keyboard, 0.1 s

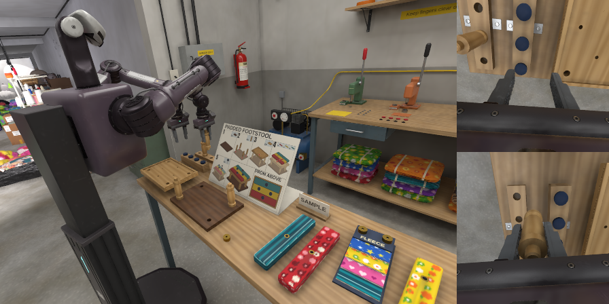R -163 423 1146, 0 100 1, -70 1 -71, 30. L -310 421 1180, 0 100 0, -73 0 -68, 50. Base. Camera 589, -4 41 91, 99 10 0

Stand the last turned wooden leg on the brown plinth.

R> r6 s22 q7 x13 L> d19 f2 w12
